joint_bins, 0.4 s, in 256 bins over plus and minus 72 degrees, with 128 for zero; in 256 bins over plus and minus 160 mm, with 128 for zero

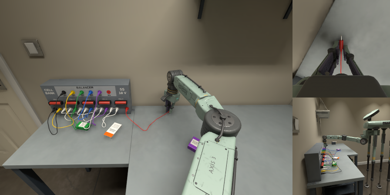R joints 25 99 -91 57 97 -89 68, 903 51 21, 7 3 -100, -58 -81 -7, 11. Torso joints 567. Base. Camera 242 24 518, 82 23 -53, 27 -96 0

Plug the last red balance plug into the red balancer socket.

128 129 129 128 128 127 128 0 128 128 128 128
